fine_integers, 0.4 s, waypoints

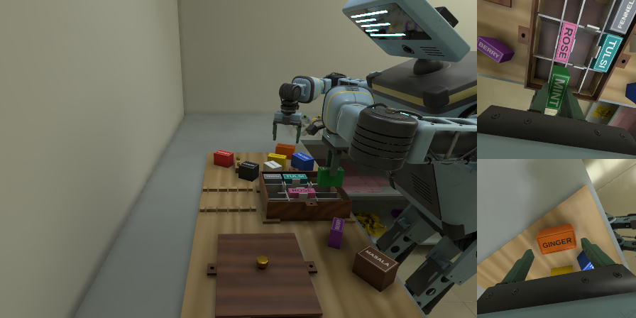R 388 -404 97, 0 0 -100, -93 37 0, 92. L 336 22 143, 0 0 -100, -1 -100 0, 29. Base. Camera 663 809 511, -5 -92 -39, -100 5 2
38773,-40372,9693,-17569,25991,38,9242,33588,2208,14342,-31395,89,-35,2910,0,0,0

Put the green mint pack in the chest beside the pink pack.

38784,-40374,9712,-17569,25991,39,9242,33474,2212,12371,-31395,87,100,2659,20,12,0
